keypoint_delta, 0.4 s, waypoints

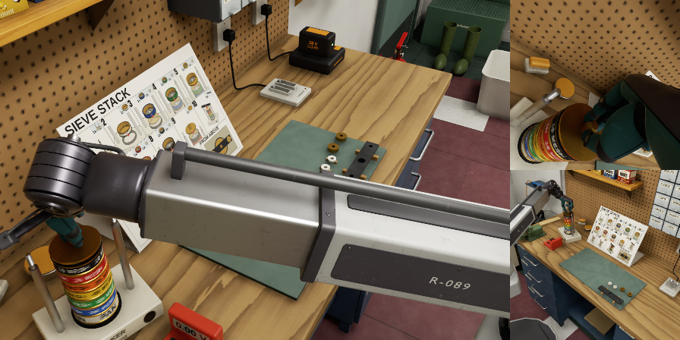R -279 563 516, 11 99 9, -65 1 76, 7, tips 15 36 121, 24 59 122, 6 57 122, -8 29 64, -17 32 56. Base. Camera 794, 0 64 77, 100 0 0

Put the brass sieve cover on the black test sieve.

R500506500495500504504500494t500507498i499495499m500498499r500500499l500500500 B500500500
